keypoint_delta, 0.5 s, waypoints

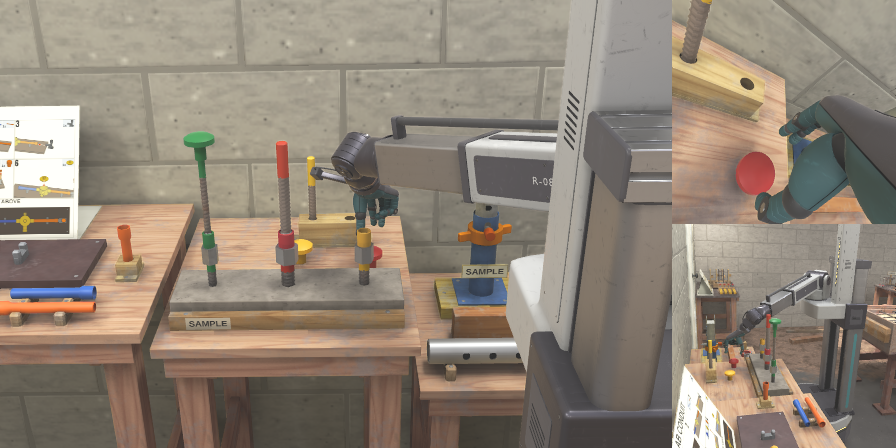R 60 713 1479, 1 100 -1, 41 1 91, 69, tips 15 5 122, 24 90 123, 6 89 123, -9 32 78, -18 32 70. Base. Camera 1566, -1 43 90, 100 2 0

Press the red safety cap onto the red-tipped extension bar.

R500522500503500508497499495t500505500i500496500m500495500r500500499l500500500 B500500500
